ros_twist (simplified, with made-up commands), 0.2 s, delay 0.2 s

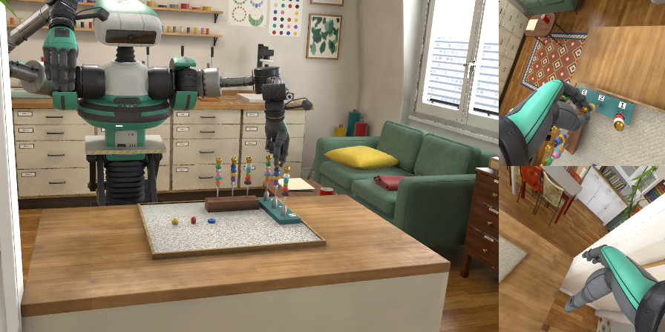R 575 -176 424, 0 0 -100, 100 0 0, 96, tips 15 -12 123, 21 106 124, 4 106 125, -13 107 122, -28 104 102. L 467 430 181, 27 -21 -94, 74 -58 34, 13, tips 15 -32 124, 24 -59 126, 6 -61 125, -10 -40 66, -21 -39 59. Base. Camera 1923 -144 563, -92 30 -25, 30 95 5

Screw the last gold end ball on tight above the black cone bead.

right_twist: {linear: {x: 0.000, y: 0.000, z: 0.000}, angular: {x: 0.00, y: 0.00, z: 0.00}}
right_gripper: {position: 0.096}
right_thumb: {thumb_x: 0.000, thumb_y: 0.000, thumb_z: 0.000}
right_index: {index_x: 0.000, index_y: 0.000, index_z: 0.000}
right_middle: {middle_x: 0.000, middle_y: 0.000, middle_z: 0.000}
right_ring: {ring_x: 0.000, ring_y: 0.000, ring_z: 0.000}
right_little: {little_x: 0.000, little_y: 0.000, little_z: 0.000}
left_twist: {linear: {x: 0.000, y: 0.000, z: -0.001}, angular: {x: -0.02, y: -0.03, z: -1.50}}
left_gripper: {position: 0.000}
left_thumb: {thumb_x: 0.000, thumb_y: -0.015, thumb_z: -0.003}
left_index: {index_x: -0.002, index_y: 0.011, index_z: 0.000}
left_middle: {middle_x: 0.000, middle_y: 0.006, middle_z: 0.003}
left_ring: {ring_x: 0.000, ring_y: 0.000, ring_z: -0.011}
left_little: {little_x: 0.004, little_y: 0.000, little_z: -0.006}
cmd_vel: {linear: {x: 0.000, y: 0.000}, angular: {z: 0.00}}
